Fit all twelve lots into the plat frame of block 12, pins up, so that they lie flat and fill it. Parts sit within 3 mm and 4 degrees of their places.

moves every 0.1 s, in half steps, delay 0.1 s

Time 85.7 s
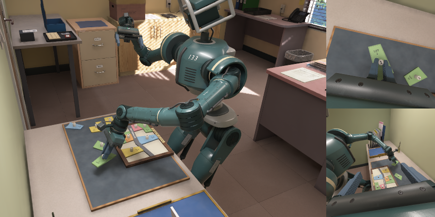C528 R463597597522535409405485471110e480640678 L449687487457588482460499592014e529615456

L581504544501532502500e552490469
L579502545502532504500
L578502543502530504500
L577504542501530502500
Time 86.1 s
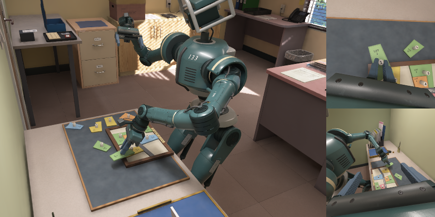C528 R463597597522535409405485471110e480640678 L467687497451587494483498599014e541614449

L566510536501526502500
L548516527501520502500e525504492
L528522515
L512522505500504500500
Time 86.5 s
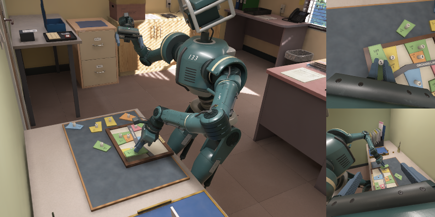C528 R463597597522535409405485471110e480640678 L480689504450586503501497600014e549616446

L504518503
L500510500
hold
L500502500
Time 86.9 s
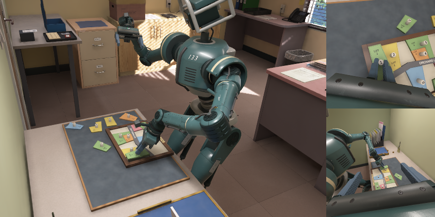C528 R463597597522535409405485471110e480640678 L481692505450586503502497600014e550618446

hold
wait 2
L500504500
L502506499499500503500
L502508499
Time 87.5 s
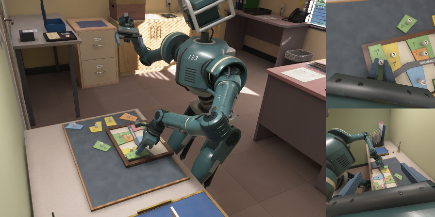C528 R463597597522535409405485471110e480640678 L481693505450586503502497600014e550618446

L502506499
L502504499
hold
L504502500
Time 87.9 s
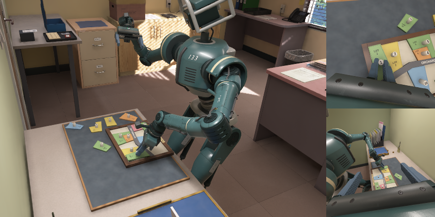C528 R463597597522535409405485471110e480640678 L481694504449586503502498600014e550620446

L504502500499500498500
L500506500499500494500
L500510500497500490500
L498510501497500490500
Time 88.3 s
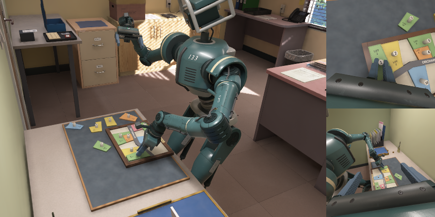C528 R463597597522535409405485471110e480640678 L481695504451587503502498600014e550619446

L498508501498500492500
L498504501500500496500
hold
hold
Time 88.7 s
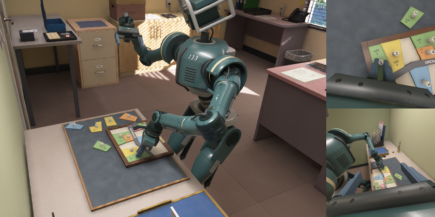C528 R463597597522535409405485471110e480640678 L481696505456590501502499600014e547619447

L500502500500500500510
hold
hold
hold
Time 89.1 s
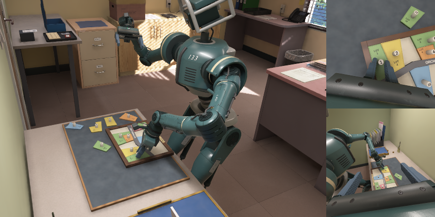C528 R463597597522535409405485471110e480640678 L481697505456590501501499600024e546619447

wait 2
R495508498502500499460 L499488498
R487518493504500500460 L501476497
R478532487507502501460 L506460495e510472493
R465546480510504502460 L512446487e520458487
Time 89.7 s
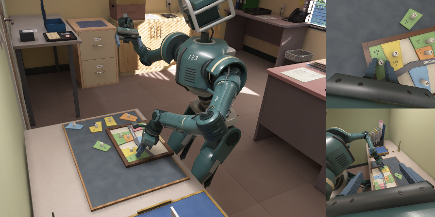C528 R461600595522537410405486471093e481640678 L481693504456590501501499600024e548616446

R453562474513504500460 L522440473e545456482
R444572470518504500460 L534444460e568462479
R438576466519506502463 L543454449499500498500
R434578468519506502500 L551466438
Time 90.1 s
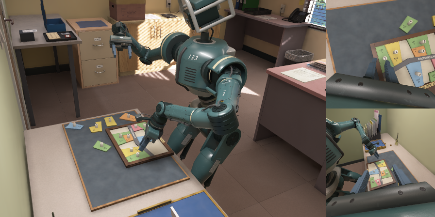C528 R452612590520545413405488472061e480638679 L486682499456590501501499600024e557609443

R434578468521506501500 L554474430
R432580467521506501500 L556480424501500497500
R430578468521508503500 L559482423
R431578470521508503500 L559482425
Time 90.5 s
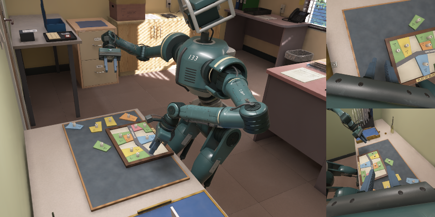C528 R437630583516558420404492475033e473634676 L498675484457590501501499600024e582606442

R434576471521506501500 L552480440
R434574471521506501500 L542480454
R433572474521506503500 L529486469
R436572476521506503500 L516490483499500498500
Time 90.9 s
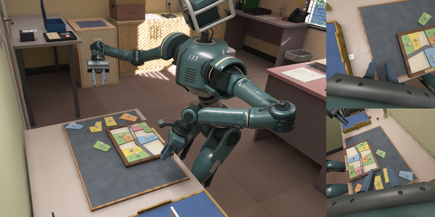C528 R422647577512570430402495479033e464638664 L509671470457590501502499600024e604608448

R439570477519506502500 L507496492
R440566479519506502500
R445562481517506503500
R449560483516506501500
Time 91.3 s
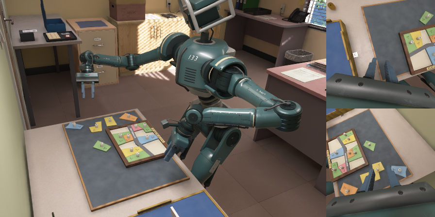C528 R408663573509580441402498482033e458640652 L512669468458591501502500600024e607608450

R452558484514506502500
R457556486513504503500
R462554488512504501500
R468550489512504501500
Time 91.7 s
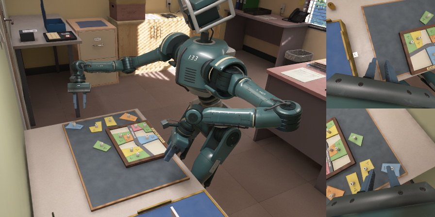C528 R397676570507586450401499485033e454641640 L512670468458591501502500600024e607608450

R474548493510502502500
R479544495505502502500
R487536496503502501500
R492528497503502501500
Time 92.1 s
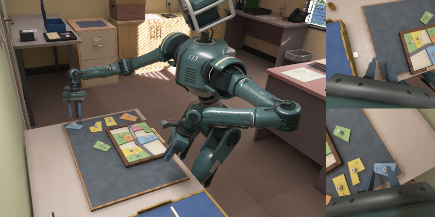C528 R391687568506590456401500487033e452641632 L512670468458591501502500600024e607608450

R497518499
R500510500
R500506500
hold
